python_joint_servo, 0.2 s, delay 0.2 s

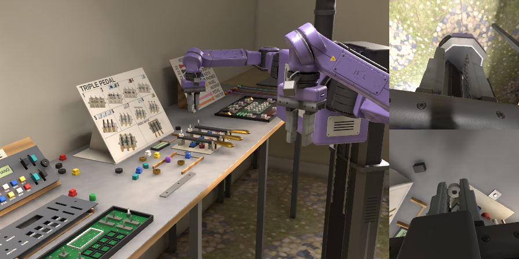R joints 98 105 83 113 52 111 -126, 363 -517 94, 0 -1 -100, -99 -14 0, 17. L joints 102 103 111 123 2 -164 -43, 308 441 265, 0 0 -100, 61 -79 0, 27. Torso joints 689. Base. Camera 736 1379 597, -19 -94 -30, -98 20 0
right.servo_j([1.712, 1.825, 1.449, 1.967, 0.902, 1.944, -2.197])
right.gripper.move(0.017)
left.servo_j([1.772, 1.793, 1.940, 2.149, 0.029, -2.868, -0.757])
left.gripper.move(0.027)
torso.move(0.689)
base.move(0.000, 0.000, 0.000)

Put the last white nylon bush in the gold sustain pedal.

right.servo_j([1.718, 1.787, 1.413, 2.173, 0.913, 1.919, -2.189])
right.gripper.move(0.012)
left.servo_j([1.771, 1.794, 1.943, 2.151, 0.031, -2.868, -0.755])
